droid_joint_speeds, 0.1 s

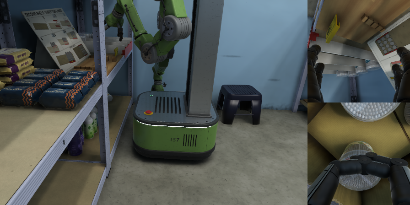R joints 80 -20 13 66 161 70 -62, 114 -398 89, 0 0 -100, -79 62 0, 0, tips 18 27 95, 18 -4 118, -18 49 147, -18 -49 147. L joints -41 -23 55 112 132 133 27, 392 -85 610, 46 -43 -78, 79 59 13, 126, tips 18 74 147, 18 -74 147, -18 -74 147, -18 74 147. Torso joints 271. Base. Camera 68 1320 817, 4 -92 -39, -100 -5 3

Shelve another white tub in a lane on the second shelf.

[0.00, -0.63, 0.52, 0.85, -0.33, 0.92, -0.33, 1.00, 0.000, 0.000, 0.000, 0.000, 0.000, 0.000, 0.000, 0.000, 0.000, 0.000, 0.000, 0.000, -0.01, 0.01, 0.00, -0.01, -0.01, 0.00, 0.00, 0.00, 0.000, 0.000, 0.000, 0.000, 0.000, 0.000, 0.000, 0.000, 0.000, 0.000, 0.000, 0.000, 0.000, 0.000, 0.000, 0.00]
